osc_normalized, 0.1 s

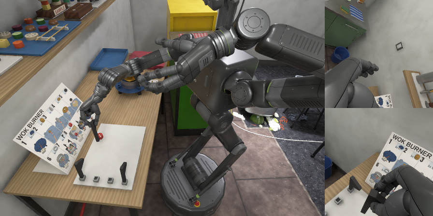R 569 -82 262, 9 37 -93, 97 -23 0, 8, tips 14 34 124, 24 57 125, 4 57 125, -10 42 56, -22 42 51. L 381 217 683, 68 -72 -16, -63 -68 37, 96, tips 15 12 123, 21 -106 124, 4 -106 125, -13 -107 122, -28 -104 102. Base. Camera 527 593 901, -30 -67 -68, -91 42 -1

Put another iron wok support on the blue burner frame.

[-0.088, -0.118, 0.004, -0.010, 0.000, 0.094, 1.00, 0.000, 0.000, 0.000, 0.000, 0.000, 0.000, 0.000, 0.000, 0.000, 0.000, 0.000, 0.000, 0.000, 0.000, 0.000, -0.002, 0.002, 0.000, 0.000, 0.000, 0.000, -1.00, 0.000, 0.000, 0.000, 0.000, 0.000, 0.000, 0.000, 0.000, 0.000, 0.000, 0.000, 0.000, 0.000, 0.000, 0.000, 0.000, 0.000, 0.000]
